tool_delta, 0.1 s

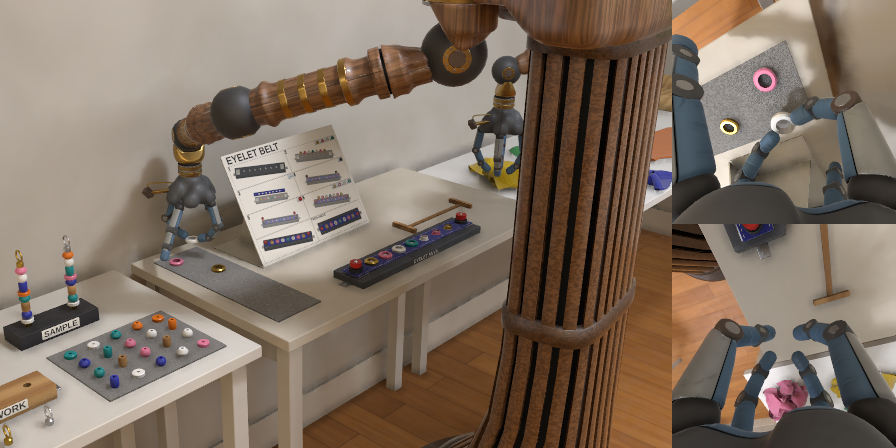R 478 796 2410, 0 100 0, 25 0 97, 42, tips 0 -31 179, 31 1 179, 0 31 179, -31 0 179. L -360 892 2080, -1 100 0, -93 -1 38, 29, tips 0 26 162, 135 0 166, 0 -23 162, -133 0 168. Base. Camera 942, 0 38 93, 100 -1 0

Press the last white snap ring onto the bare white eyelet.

R500500500500500500499t500501500i501500500m500500500r500500500 L544488482501500500485t500495497i492500505m500507496r501500501 B500500500
